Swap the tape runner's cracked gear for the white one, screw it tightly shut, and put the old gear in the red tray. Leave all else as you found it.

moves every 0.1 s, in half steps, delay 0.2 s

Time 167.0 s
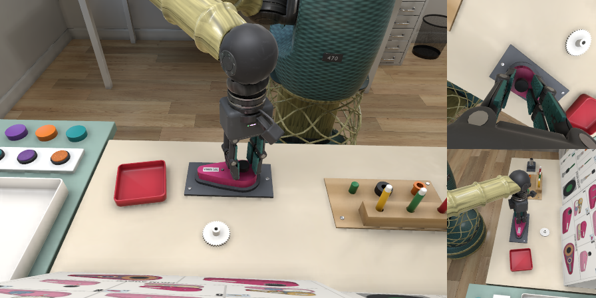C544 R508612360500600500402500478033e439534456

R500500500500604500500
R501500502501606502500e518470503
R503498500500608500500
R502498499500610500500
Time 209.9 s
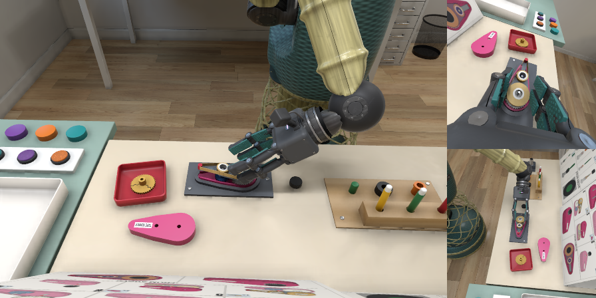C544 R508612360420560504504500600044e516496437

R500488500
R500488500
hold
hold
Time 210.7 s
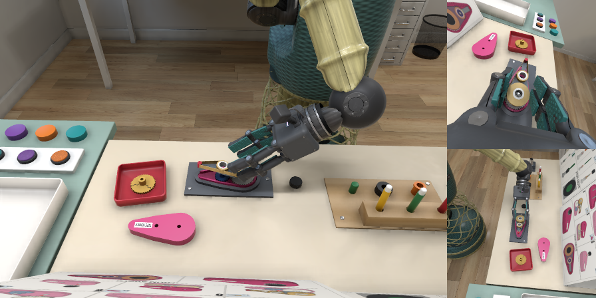C544 R508610360421561504504500600044e515495438

R497502500
hold
R503502500
hold
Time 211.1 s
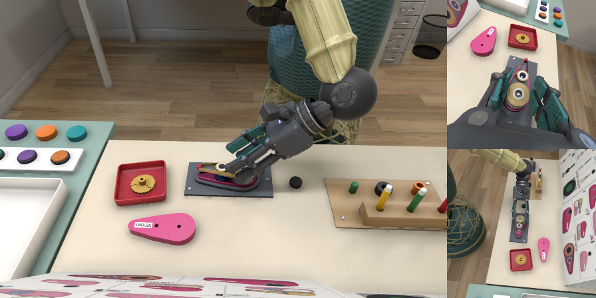C544 R507611360427568504505500600044e508495440

hold
hold
R500502500
hold
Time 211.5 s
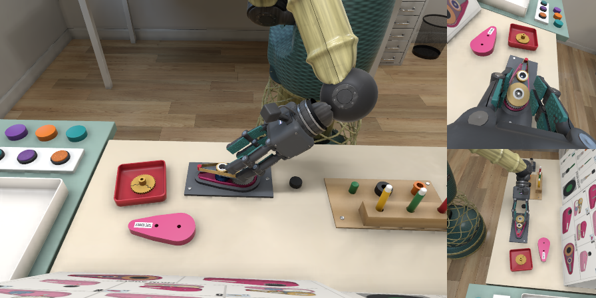C544 R507611360427568504505500600044e508495440

hold
R500504500
R500506500
hold
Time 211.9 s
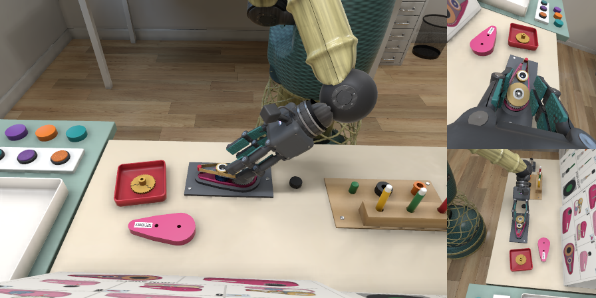C544 R507611360427568504505500600044e508495440

hold
hold
R500506500
R500512500
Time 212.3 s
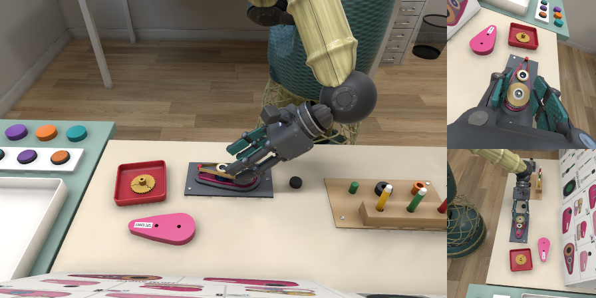C544 R507612360427568504505500600044e509495439

R500512500
R503506500
hold
R500502500
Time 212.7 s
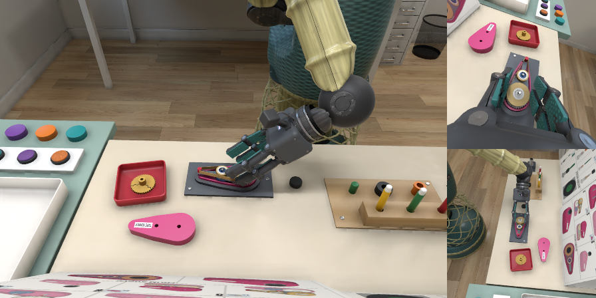C544 R507614360427568504505500600044e509496438

hold
hold
R500500500500500500516
hold
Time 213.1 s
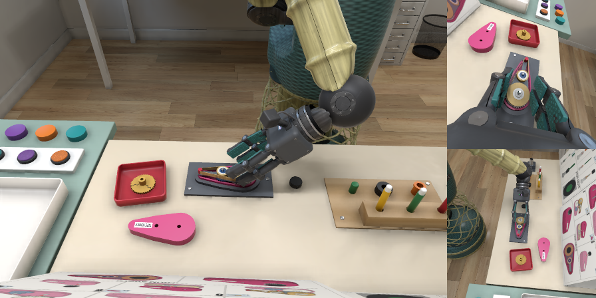C544 R507614360427568504505500600044e509496438

hold
hold
R500498500
R500490500
R500480500
